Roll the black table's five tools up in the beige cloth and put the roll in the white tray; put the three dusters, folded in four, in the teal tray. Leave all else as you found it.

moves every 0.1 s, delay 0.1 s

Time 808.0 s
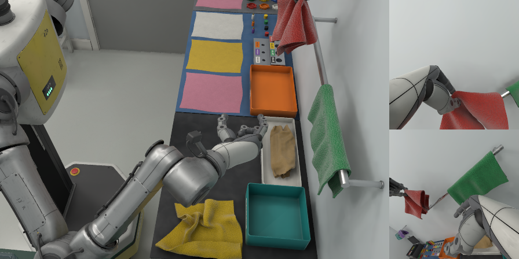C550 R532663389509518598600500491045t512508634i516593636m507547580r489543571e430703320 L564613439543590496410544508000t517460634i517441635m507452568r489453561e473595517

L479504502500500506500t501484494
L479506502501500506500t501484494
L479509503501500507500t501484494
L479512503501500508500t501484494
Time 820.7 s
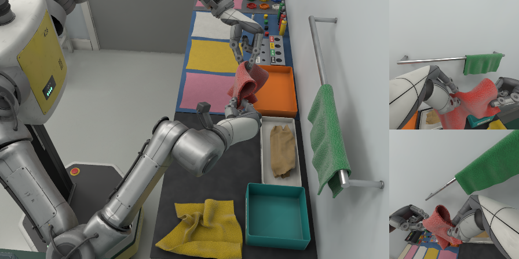C550 R532666403501534594600507497000t517539635i518556636m507549568r489547560e438694320 L538661432500577436401507509000t517459634i526443635m507452568r489453561e479631547

R500505487484501498500t503525491 L498528487489501502500t501482493
R500505487485501499500t503525491 L498528487489501502500t501482493
R500505487485502499500t503526491 L498528487489500502500t501482493
R500505488485502498500t503526491 L498527486489500502500t501482493e505529494
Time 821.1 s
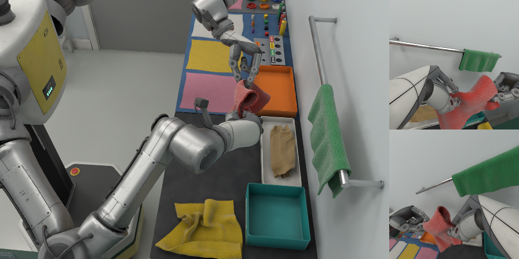C550 R533670397503554584600504494000t517539635i518556636m507549568r489547560e438686316 L538673425496566425401505509000t517459634i526443635m507452568r489453561e481643546

R500505489485501499500t503525490 L498527486489500501500t501482493e505528493
R500505489485501499500t503525490 L498527486490500501500t501482493e504530492
R500505490485501500500t503525490 L498525485490500502500t501482493e503535491
R500504492486500500500t503525490 L498522485491500502500t501482493
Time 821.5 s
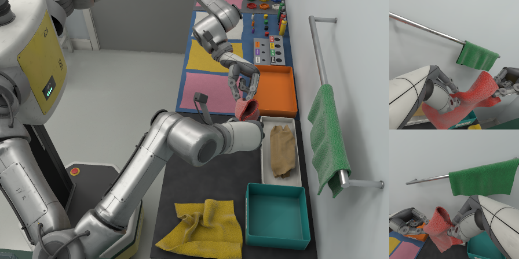C550 R533674391506571571600501491000t517540635i518556636m507549568r489547560e439680314 L537684419494553416400503509000t517459634i526443635m507452568r489453561e482656543

R500502494486500500500t503525490 L498520485491500502500t501482493
R499504494486500501500t503525490 L497522484492500502500t501482493
R500503494486500502500t503525490 L498521484492500501500t501482493
R500503494486500501500t503525491 L498520484492500501500t501482493
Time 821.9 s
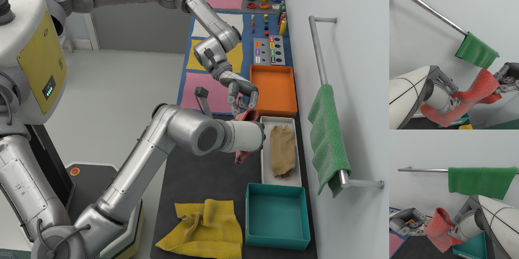C550 R534676388505582557600500491000t517540635i518556636m507549568r489547560e440675314 L537692412492544410400501509000t517458633i526443635m507452568r489453561e483666540

R499503495487500501500t503525491 L497518486492500501500t501482493
R499502496489500501500t503525491 L497516488493499501500t501482493
R499501497493500500500t503526490 L498511492495499501500t501482493
R499500499496500500500t503525490 L498506496497500501500t501482493
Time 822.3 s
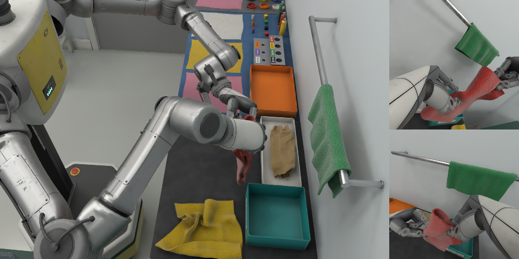C550 R534678384503592540600500491000t517539635i518556636m507549568r489547560e443670315 L536700405491533406400500509000t517458633i526443635m507452568r489453561e481680534

Rt503525490 L498501498t502482493
R499498501499500500500t503525490 Lt502482493
Rt503525491 Lt502482493
Rt503526491 Lt502482493
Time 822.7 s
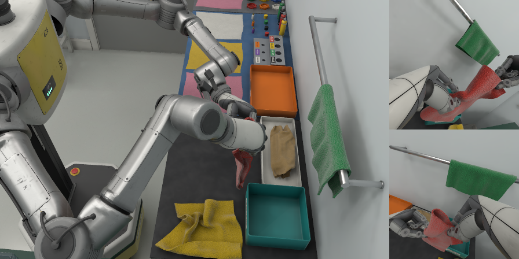C550 R534678383503593538600500491000t517539635i518556636m507549568r489547560e444669315 L536701404491531405400500510000t517458633i526443635m507452568r489453561e481681533

Rt503526491 Lt501482493
Rt503525490 Lt501482493
Rt503525490 Lt502482493
Rt503525490 Lt502482493
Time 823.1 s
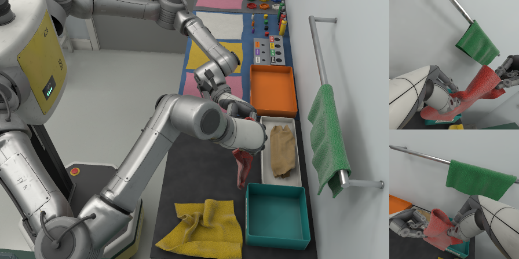C550 R534678383503593538600500491000t517540635i518556636m507549568r489547560e444669315 L536701404491531405400500509000t517458633i526443635m507452568r489453561e481681533

Rt503525490 Lt502482493
Rt503525490 Lt501482493
Rt503525490 Lt501482493
Rt503525491 Lt502482493
Rt503525491 Lt501482493
Rt503525491 Lt501486495i495514494m500500501r500500501
Rt503526490 Lt499499499i493501498m500501506r500502505
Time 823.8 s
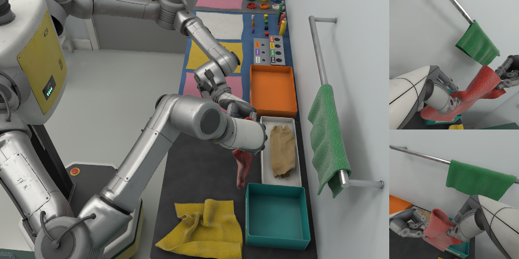C550 R534678383503593538600500491000t517539635i518556636m507549568r489547560e444669315 L536701404491531405400500509000t517458633i525443635m507452568r489453561e481681533

Rt503526490 Lt497513501i492486500r500500507
Rt503525490 Lt497516501i495482500m500502509r500502509
Rt503525490 Lt497517500i496480500m500500507
Rt503525490 Lt499508500i498490500r500502504
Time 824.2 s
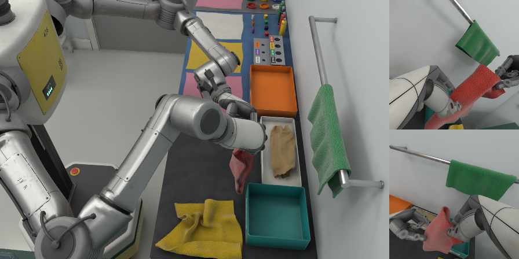C550 R534678383503593538600500491000t517539635i518556636m507549568r489547560e444669315 L536701404491531405400500509014t515471634i517428635m507454576r489455569e481681533

Rt503525491 Lt500502500i499498500m500500502
Rt503526491 Lm500500501
Rt503526491
Rt503525490
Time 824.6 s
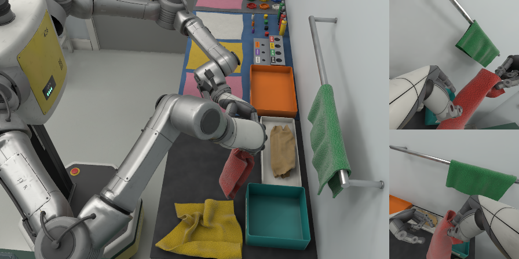C550 R534678383503593538600500491000t517540636i518556636m507549568r489547560e444669315 L536701404491531405400500509021t514476634i516423635m507453580r489457571e481681533

Rt503525490
Rt503525490
Rt503525490
Rt503525490
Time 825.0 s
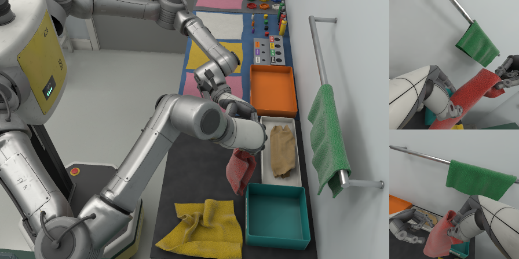C550 R534678383503593538600500491000t517540635i518556636m507549568r489547560e444669315 L536701404491531405400500509021t514476634i516423635m507453580r489457571e481681533

Rt503525490
Rt503525491
Rt503525491
Rt503525491
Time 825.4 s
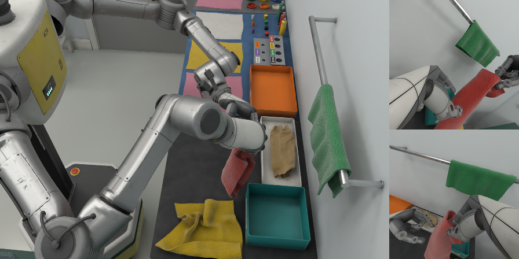C550 R534678383503593538600500491000t517539635i518556636m507549568r489547560e444669315 L536701404491531405400500509021t514476634i516423635m507453580r489457571e481681533

Rt503526490 L498499502
Rt503526490 L499499503
Rt503525490 L499498506501500500500t499503500i500497500
Rt503525490 L499497509502500499500t499505500i500495500
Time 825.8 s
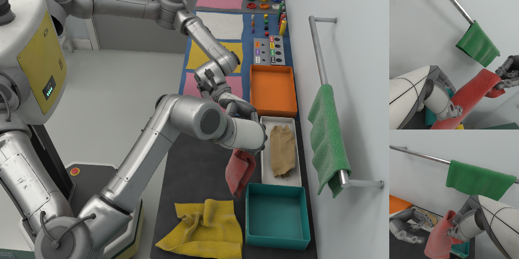C550 R534678383503593538600500491000t517539635i518556636m507549568r489547560e444669315 L537701405491532406400500509022t514476634i516423635m507453580r489457571e481680534

Rt503525491 L499496512502500499500i500496500
Rt503525491 L499496514503500500500
Rt503525491 L499495515503500500500
Rt503526490 L499494514504500500500
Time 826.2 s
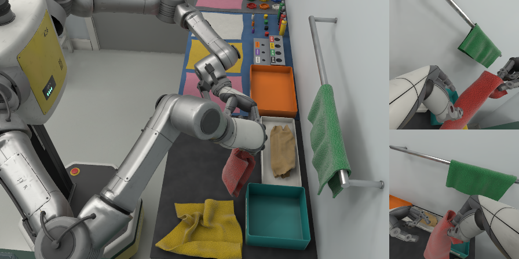C550 R534678383503593538600500491000t517539635i518556636m507549568r489547560e444669315 L537700410491535407400500509028t513480634i516419635m507453580r489457571e481677537

Rt503526490 L499490511506500499500
R499499501t503525490 L498486509508500499500
Rt503525490 L498483507509500499500
Rt503525491 L498482506510500499500e506461499
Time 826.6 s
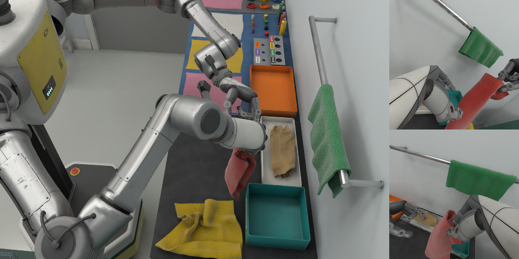C550 R534678383503593538600500491000t517539635i518556636m507549568r489547560e444669315 L537695415493545411400500508028t513480634i516419635m507453580r489457571e482665541

Rt503525491 L498480505511501499500e506459496
Rt503525491 L499480505511501499500
Rt503526490 L499480505511500500500
Rt503526490 L498481504511500500500
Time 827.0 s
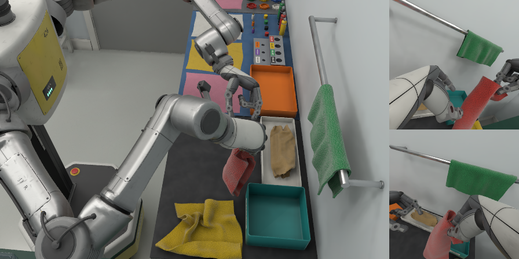C550 R534678383503593538600500491000t517539635i518556636m507549568r489547560e444669315 L538688417493558419400500509028t513480634i516419635m507453580r489457571e484650540

Rt503525490 L498480502511500499500
Rt503525490 L498480500510500499500
Rt503525491 L498480498510500499500
Rt503525491 L498481497510501499500
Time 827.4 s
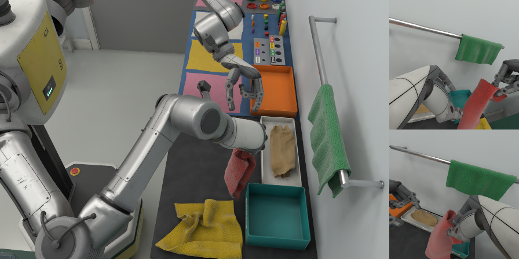C550 R534678383503593538600500491000t517539635i518556636m507549568r489547560e444669315 L537681417494570429400500509028t513480634i516419635m507453580r489457571e484639537

Rt503525491 L499481497509501499500
Rt503526490 L499483498508500499500
Rt503526490 L498487499506500499500
Rt503525490 L498492499504500500500
